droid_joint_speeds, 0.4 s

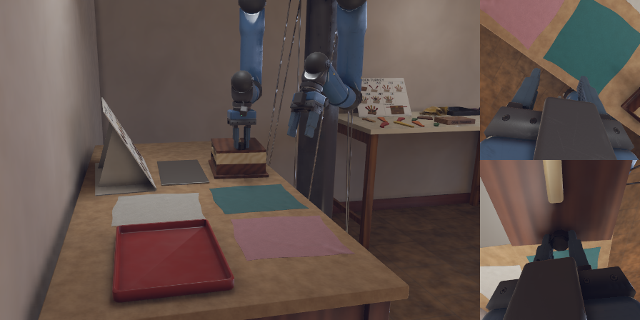R joints -32 -2 110 0 -107 159, 367 -36 121, 1 0 -100, -80 59 -1, 28. L joints 6 -11 131 0 -94 -20, 439 250 209, 44 4 -90, -22 -96 -15, 64. Torso joints 802. Base. Camera 1623 965 460, -76 -61 -24, -63 78 1

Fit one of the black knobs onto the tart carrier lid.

[0.00, 0.00, 0.01, 0.00, -0.01, 0.06, 1.00, 0.00, 0.00, 0.00, 0.00, 0.00, 0.00, 0.32, 0.000, 0.000, 0.000, 0.000]
